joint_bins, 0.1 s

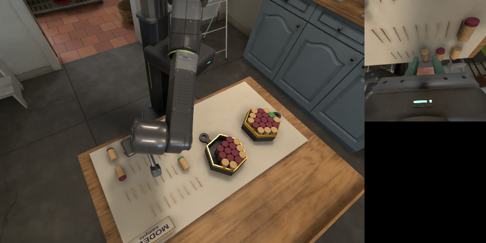R joints 55 60 57 -16 86 149, 291 -540 62, -43 14 -89, -33 -95 0, 36. Torso joints 472. Base. Camera 565 -695 632, -32 45 -83, 77 63 4

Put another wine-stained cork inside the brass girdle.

127 133 124 125 133 129 84 128 128 128 128
